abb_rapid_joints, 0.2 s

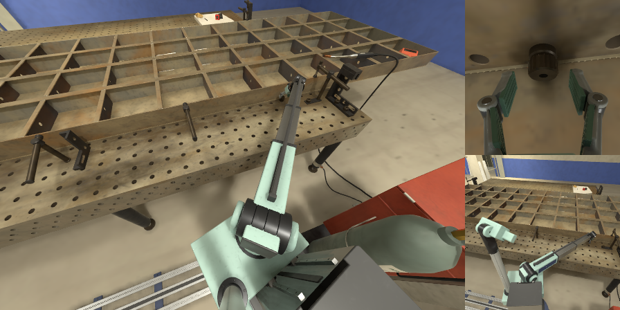R joints 55 85 273 273 19 -60 -39, 740 -864 60, 49 -19 -85, 37 93 0, 60. Torso joints 663. Base. Camera 16 130 823, 49 -32 -81, -55 -84 0
MoveAbsJ [54.8,85.5,273.5,273.5,19.4,-59.7,-38.8], vmax, fine, tool0;
g_MoveTo 60.4;
Set_torso [663.2];
Set_base [0.0,0.0,0.0];

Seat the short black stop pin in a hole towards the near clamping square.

MoveAbsJ [54.2,84.0,282.6,282.6,19.4,-58.1,-38.7], vmax, fine, tool0;
Set_base [0.0,0.2,0.0];
